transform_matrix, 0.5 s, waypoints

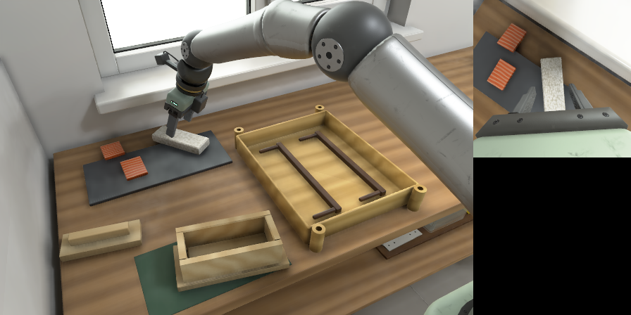R 306 -711 891, 23 -29 -93, -78 -63 0, 67. Base. Camera 469 43 1384, -30 -72 -63, -91 41 -3
matrix: 0.582 -0.779 0.233 0.306 -0.723 -0.627 -0.291 -0.711 0.373 0.001 -0.928 0.891; gripper: 0.067
base: 0.000 0.000 0.000

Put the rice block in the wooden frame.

matrix: 0.582 -0.779 0.233 0.309 -0.722 -0.627 -0.291 -0.715 0.373 0.001 -0.928 0.866; gripper: 0.061
